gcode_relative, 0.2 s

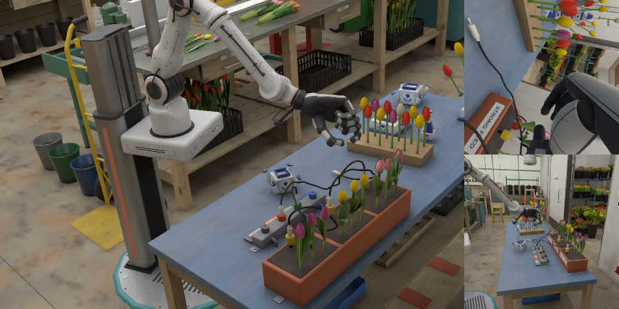R 771 -92 198, 68 -56 -47, 59 80 -9, 12, tips 24 43 155, 25 90 156, 9 62 105, -14 57 94, -30 55 85. Base. Camera 1178 -1551 997, -43 77 -47, 89 44 -11

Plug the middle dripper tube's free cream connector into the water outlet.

G91 G1 X-2.3 Y8.0 Z-8.5 A1.0 B5.8 C-3.5 S11.4
